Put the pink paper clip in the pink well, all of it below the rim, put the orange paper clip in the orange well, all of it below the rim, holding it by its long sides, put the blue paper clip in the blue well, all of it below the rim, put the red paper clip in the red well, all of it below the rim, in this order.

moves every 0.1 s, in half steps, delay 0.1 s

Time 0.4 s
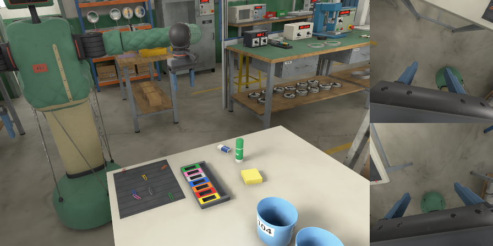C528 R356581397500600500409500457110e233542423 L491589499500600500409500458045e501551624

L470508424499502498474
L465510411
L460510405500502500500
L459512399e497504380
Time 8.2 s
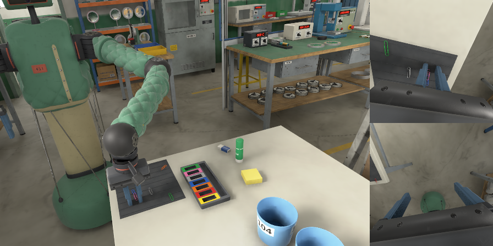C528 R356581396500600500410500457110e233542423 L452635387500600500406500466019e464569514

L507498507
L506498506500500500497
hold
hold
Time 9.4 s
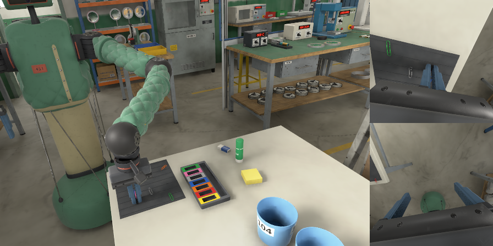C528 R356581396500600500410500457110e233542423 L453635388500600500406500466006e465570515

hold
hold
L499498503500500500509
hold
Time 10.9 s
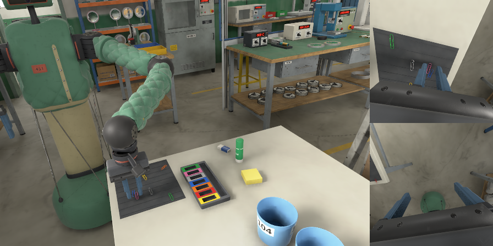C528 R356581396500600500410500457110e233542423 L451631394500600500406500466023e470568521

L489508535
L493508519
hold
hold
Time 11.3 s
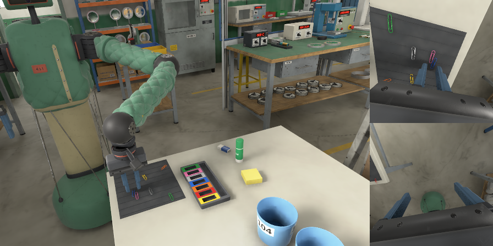C528 R356581396500600500409500457110e233542423 L449633399500600500406500466023e473569524

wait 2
L499500503
L499502503
L499506503
L499508503
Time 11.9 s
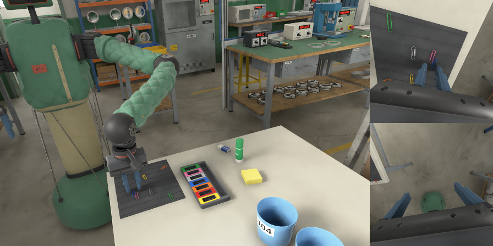C528 R356581396500600500410500457110e233542423 L449634399500600500406500466023e473569525

L499510503
hold
L499496503
hold
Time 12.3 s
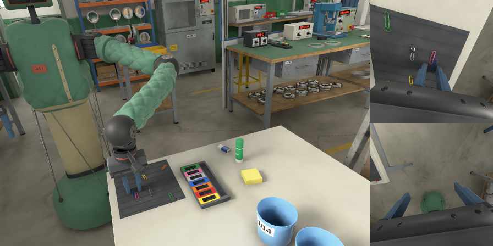C528 R356581396500600500409500457110e233542423 L449635400500600500406500466023e473570525

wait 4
L496498500
L493498500499500503497
L490498499
L490498499499500503497
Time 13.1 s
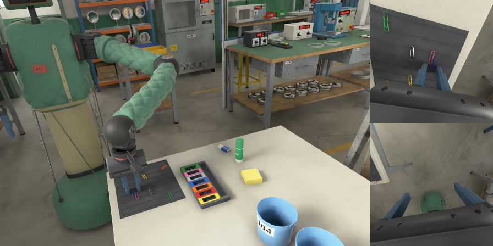C528 R356581396500600500410500457110e233542423 L448635399499600500406499466020e472570524

L486498497
L486498497500500500497
L483498496
L483498496500500500497
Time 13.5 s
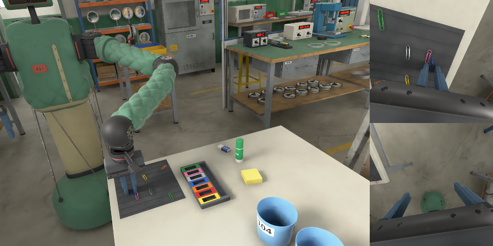C528 R356581396500600500410500457110e233542423 L446635399499600500406499466015e472571523

L485498498
L487498498
hold
L496498500499500498504
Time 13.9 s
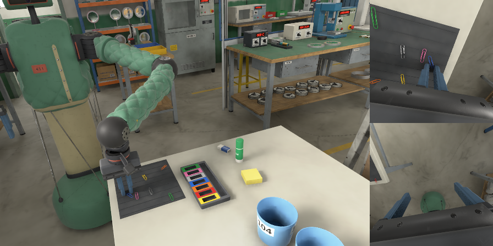C528 R356581396500600500410500457110e233542423 L444635397499600500406499466013e470571522

hold
hold
hold
hold
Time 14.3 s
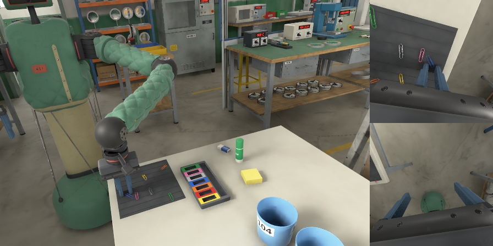C528 R356581396500600500409500457110e233542423 L443635397500600500406500466017e470571522

L499496503
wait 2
L504496502
L508496505
L513498506
L514498508
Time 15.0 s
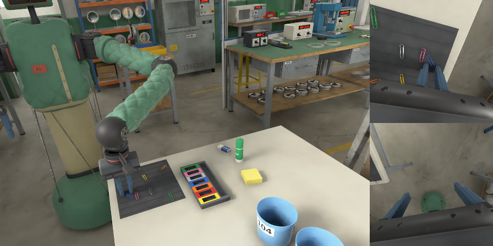C528 R356581396500600500410500457110e233542423 L444635398500600500406500466017e471571522

L513496506
L510496505500500500507
hold
L502498503
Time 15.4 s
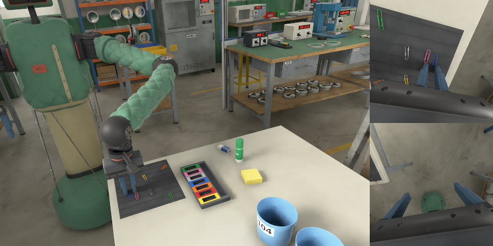C528 R356581396500600500409500457110e233542423 L446635398500600500406500466018e472571523

hold
hold
L501496502
hold
L502496499
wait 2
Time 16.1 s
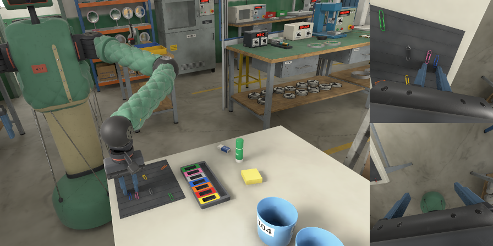C528 R356581396500600500410500457110e233542423 L447635398500600500406500465024e471571523

hold
hold
hold
hold
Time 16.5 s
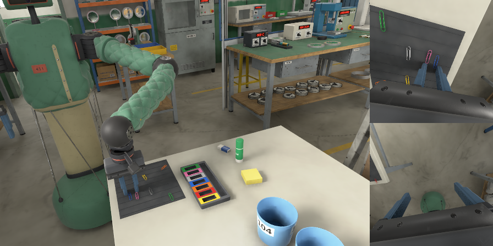C528 R356581396500600500410500457110e233542423 L447635398500600500406500465023e471571523

L498490504
L498482501
L506478494
L513480483502500499497
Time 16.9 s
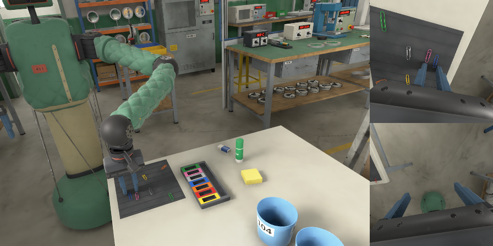C528 R356581396500600500409500457110e233542423 L447633398500600500406500466024e471570523

L525486468e462494457
L530494458499502498500e455496446
L528502462
L518506472
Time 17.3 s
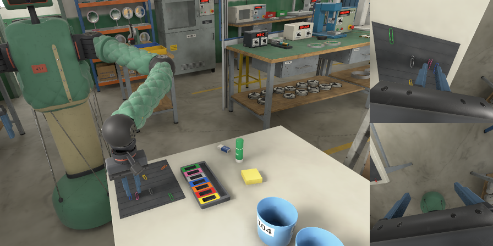C528 R356581396500600500410500457110e233542423 L453632391500600500406500466021e466568517

L510504489
hold
L499496503500500500497
hold
